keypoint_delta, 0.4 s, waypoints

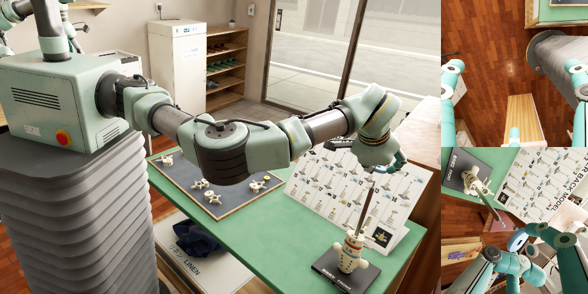R 385 397 621, 44 80 42, 58 -61 54, 41, tips 0 28 102, 26 11 149, -27 11 149. L -578 324 1207, 0 100 0, 94 0 -34, 142, tips 0 82 147, 71 -41 147, -71 -41 147. Base. Camera 778, 2 49 87, 100 -3 0

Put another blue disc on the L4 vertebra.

R501514495510491506494509490t500500499i489498497m511498497 L499500501501501500501501500 B500500500
